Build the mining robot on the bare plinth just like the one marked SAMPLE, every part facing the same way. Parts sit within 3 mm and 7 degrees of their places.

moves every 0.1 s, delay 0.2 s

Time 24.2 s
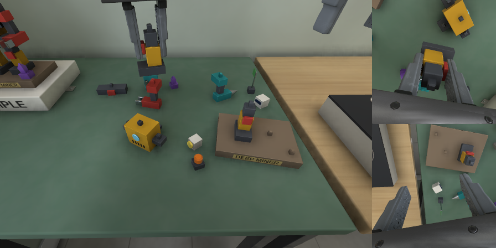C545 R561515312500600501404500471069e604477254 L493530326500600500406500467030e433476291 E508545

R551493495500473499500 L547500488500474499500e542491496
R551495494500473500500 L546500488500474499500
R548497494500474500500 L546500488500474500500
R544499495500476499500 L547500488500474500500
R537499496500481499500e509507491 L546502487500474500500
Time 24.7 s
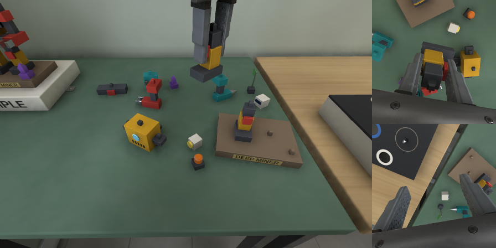C545 R588510309499600500429499430069e616486248 L518530320500600500431500427030e456472289 E508545

R527500497500486499500e504502492 L545506487500475499500
R516500497500491499500e502500494 L542517489501477499500
R507500499 L536531491501480500500e532516501
R501499500500499500500 L526540494500485500500e521520510
L514543496500492499500e510520515
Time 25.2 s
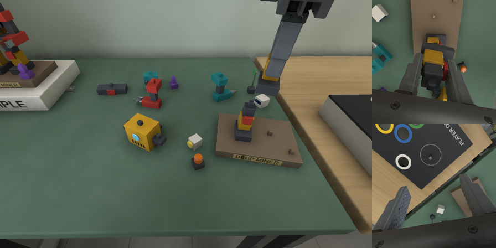C545 R603510307500600500451500413069e619488244 L542535313499600500470500405030e477476286 E508545

L506538498500496499500
L502528499
L500517500500500500500
hold
hold
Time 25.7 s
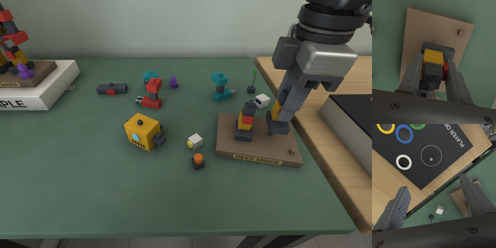C545 R603510307500600500451500413069e618488244 L548553312500600500481500402030e480483291 E508545

hold
hold
L500503501
L500506501e500505505
L500507501e499507507
L500505500e498506507
